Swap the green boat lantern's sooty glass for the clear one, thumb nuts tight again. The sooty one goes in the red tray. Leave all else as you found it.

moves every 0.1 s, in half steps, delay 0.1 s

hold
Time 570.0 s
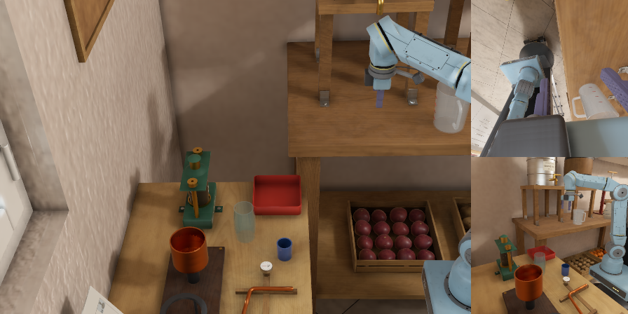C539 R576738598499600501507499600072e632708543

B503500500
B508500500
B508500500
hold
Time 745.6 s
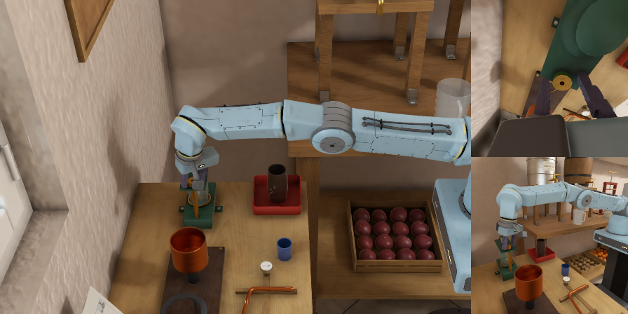C539 R447763555481598508580511559040e538713541

R513504490507406490500
R515502493505406491500
R516502497505406491500
R516500501507402492500
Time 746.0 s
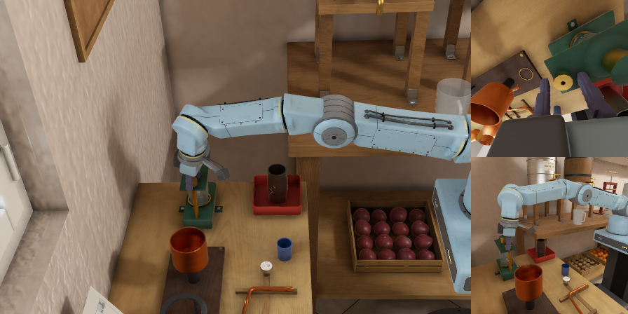C539 R450764553484599502522501598040e538710542

R516500501506402495500
R516500506506400495500
R514500511507400497500
R511502510509400496500e506494519
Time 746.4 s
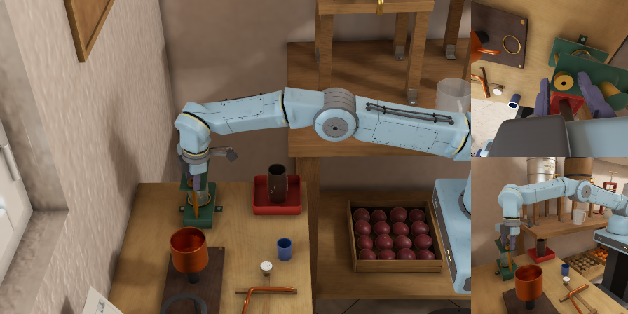C539 R453764554489599498450496586040e539707545

R509502511510402498500e504498527
R507500516511400499500e504496527
R506500517513398499500e504502527
R500498515513398499500e505508526
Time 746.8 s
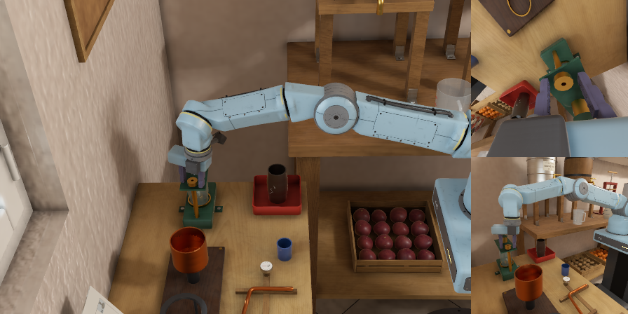C539 R456764557493600500404493528040e540706550

R497500517513396499500e502516528
R495500518512400501500e499514527
R492498510507420501500e500514513
R491498504505442502500
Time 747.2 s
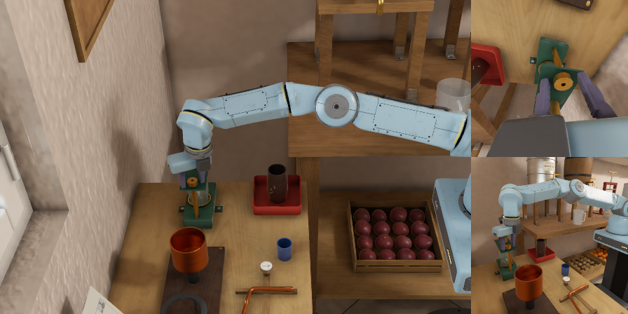C539 R455764560492600504411494454040e541709556

R494500501503472501500
R498500501502492499500
hold
hold
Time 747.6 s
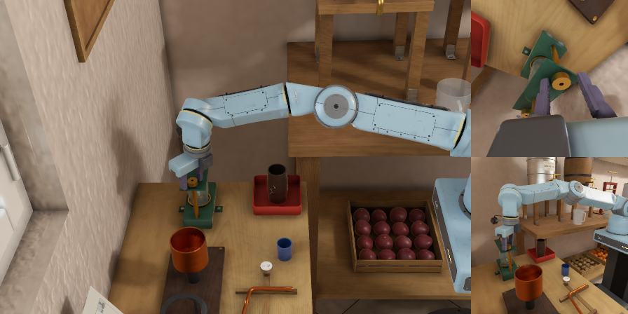C539 R454764561490599505427496432040e540710556

R497502499498500501477
R497502497498504501500
R498502495497522499500
R502500495497544499500
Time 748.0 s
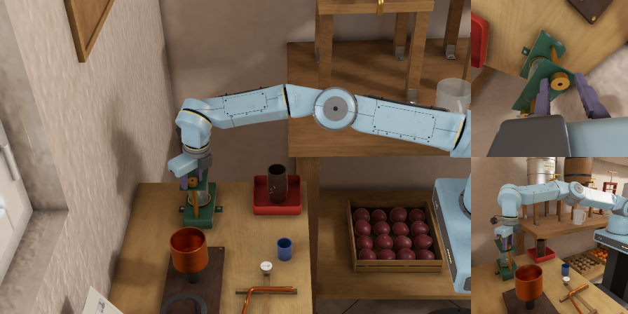C539 R454764561490599504426495433031e540711555

R504500494493572499500
R505502491489596501500e496494482
R504502489487604501500e497488479
R502502490487610501500e500490480
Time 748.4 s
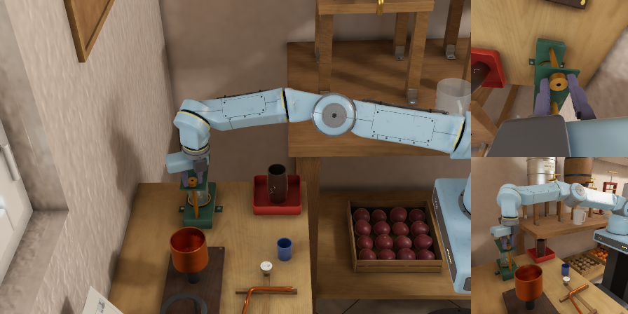C539 R454764559493600503403494475025e539712552

R498500492487604501500e500496487
R497500493487602501500e502496490
R497500493490600502500e499490489
R495500494493598503500
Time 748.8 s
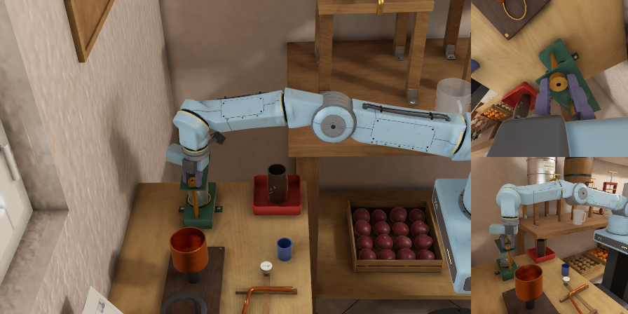C539 R453764556492600498414494550025e539712548

R494500496493598503500
R492500497493596503500
R493500499493596503490
R492500502494594505500
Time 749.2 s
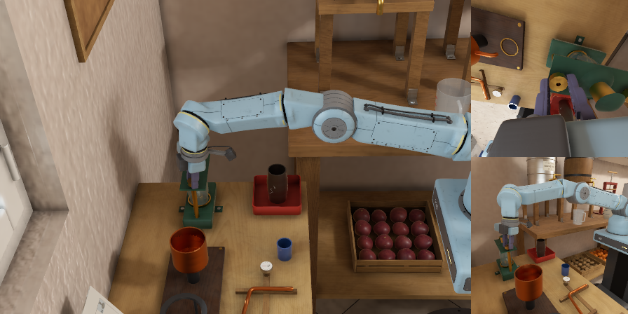C539 R452764555488599499469497595025e539710546

R490500502494596507500
R491500504494596507500
R492500506493594510500
R493500508491596513500
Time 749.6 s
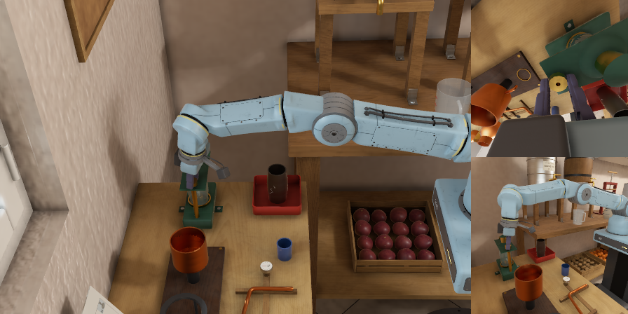C539 R449764555484599505538501592025e538710543

R493498510486598513500
R494498511482598513500
R497498512474602514500
R500498513465606514500
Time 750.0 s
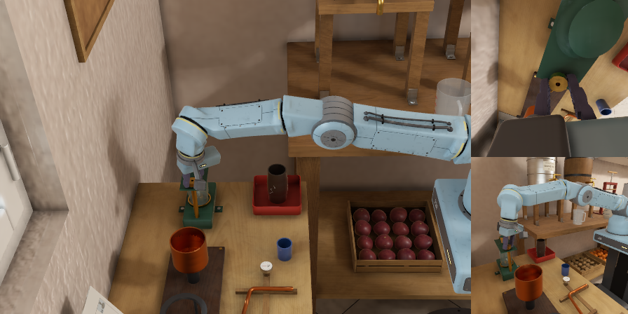C539 R448763556482598510589512543026e538711541

R502498514460608509500
R505500515459608506500
R507500515465604501500
R509502511473602495500
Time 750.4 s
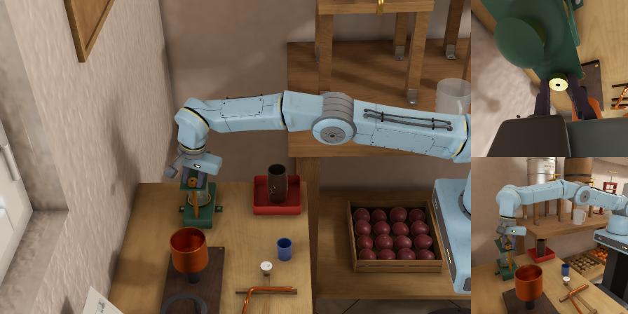C539 R448763559478598499591520462026e539709545

R511502510481598491500
R510502508485594491500
R510502507492578493500
R507500506498552495500
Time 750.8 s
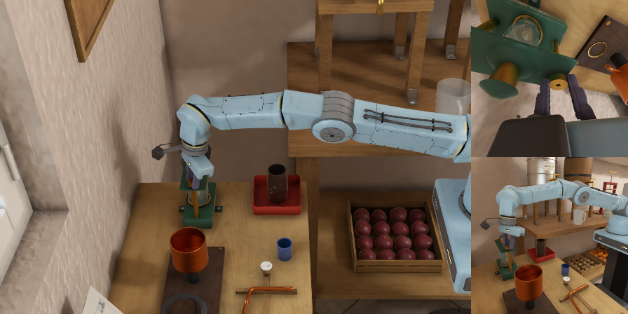C539 R449764561481598497540505409025e539710545

R504500505498530496515
R502500505
R499500507500494500500
R494498507502472504500
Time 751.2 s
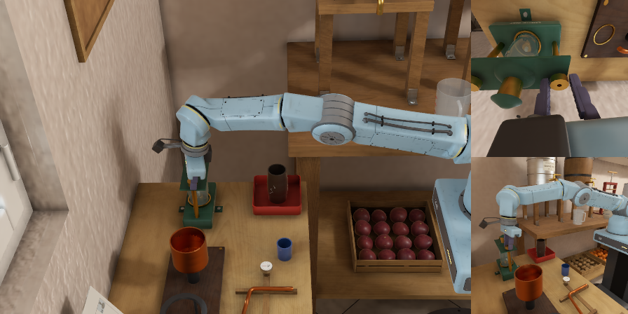C539 R450764562483599500515503401034e538710544

R491498504504448505500
R488496499508424507500
R485498491513406509500
R488498488519398509500
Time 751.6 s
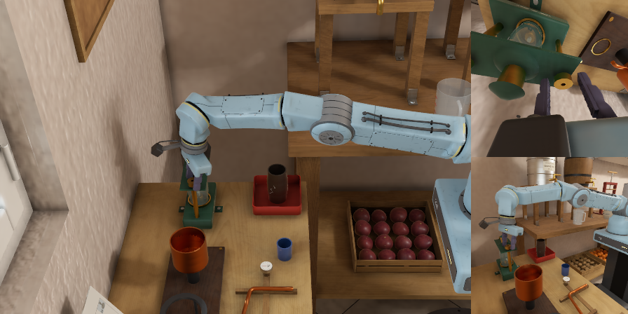C539 R448763562480598497549507413040e538713547

R492498486527396505500
R494498483536396501500
R496498482540398497500
R499500483539398493500
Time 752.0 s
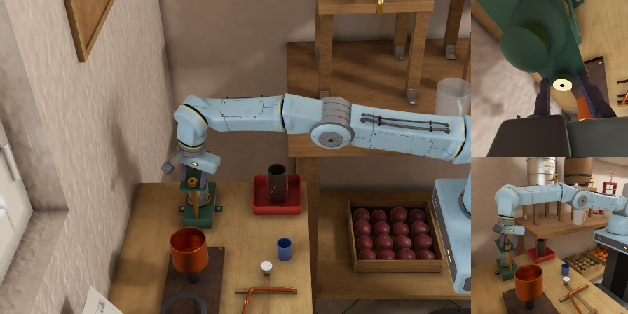C539 R446763559478598500595521476040e538714546

R501504484533398490500
R506502484524400489500
R510504484517402488500
R512502488510404489500
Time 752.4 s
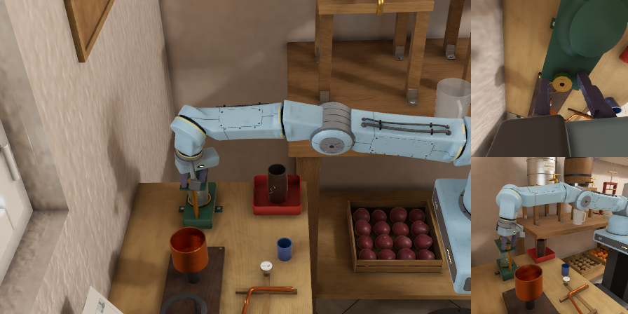C539 R447763556480598509584512553040e538714542

R513502490508404488500
R515502493507406490500
R515500495505406491500
R517500499505404491500
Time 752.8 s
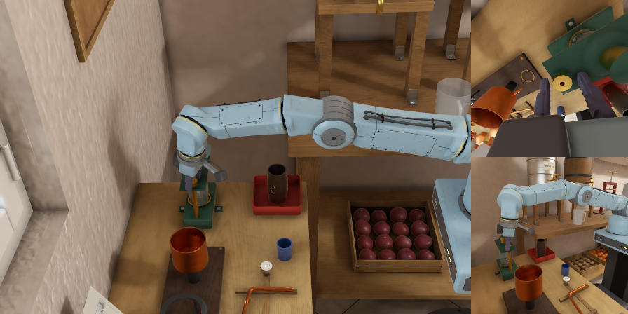C539 R449764553484599503528501596040e538710542

R516502501506402493500
R517500503506402495500
R515500509507400497500
R514500511508400498500
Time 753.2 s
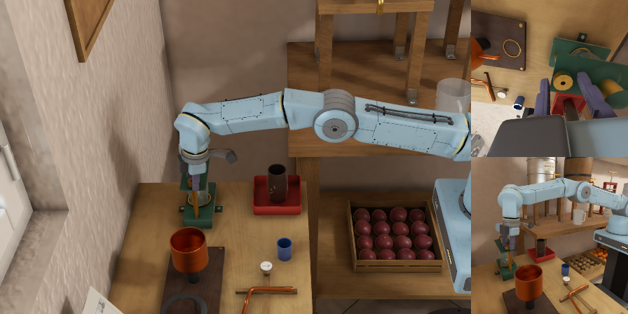C539 R453764554489599499457497590040e539708545

R512502512510400498500e504492523
R508500514512400497500e502502523
R503500516513398499500e503504525
R501500517513394499500e506506528
